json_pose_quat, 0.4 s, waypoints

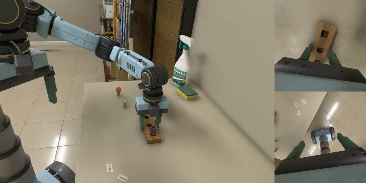R 416 -21 243, 0 0 -100, 0 -100 0, 110. L 538 328 20, -1 0 -100, 71 70 0, 50. Camera 794 -171 492, -47 73 -50, 83 56 4
{"right": {"position": [0.416, -0.021, 0.243], "rotation": [0.000, -1.000, 0.000, 0.000], "gripper": 0.110}, "left": {"position": [0.538, 0.328, 0.020], "rotation": [0.004, -0.384, -0.923, 0.001], "gripper": 0.050}}

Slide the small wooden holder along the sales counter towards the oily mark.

{"right": {"position": [0.416, -0.020, 0.242]}, "left": {"position": [0.531, 0.377, 0.020], "rotation": [0.002, -0.385, -0.923, 0.001], "gripper": 0.047}}
